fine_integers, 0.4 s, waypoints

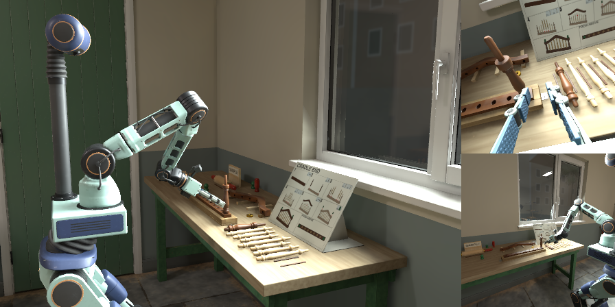R 534 228 115, 83 0 -56, 0 -100 -1, 37. Base. Camera -91 -1441 592, 38 92 -15, 93 -38 0
53414,22831,11505,-27656,33,-14759,3674,0,0,0

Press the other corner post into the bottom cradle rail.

57248,19210,9402,-30227,-25,-8365,3674,1,-7,1
